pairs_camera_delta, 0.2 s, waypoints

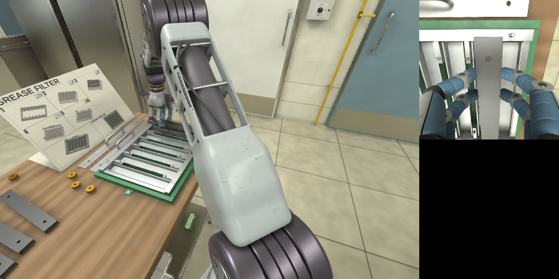R -211 -82 853, -1 79 61, 33 -57 75, 30, tips 19 -23 146, 18 23 146, -18 23 146, -18 -23 146. Base. Camera 535, 0 -79 -62

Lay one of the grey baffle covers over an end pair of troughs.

position x=+11 y=-4 z=+11 rotation rx=+0.2 ry=+0.2 rz=-0.2 grip=-15 thumb thumb_x=+0 thumb_y=+16 thumb_z=-6 index index_x=+0 index_y=-23 index_z=-8 middle middle_x=+0 middle_y=-24 middle_z=-9 ring ring_x=+0 ring_y=+24 ring_z=-9 | base forward=+0 left=+1 turn_left=+0.0
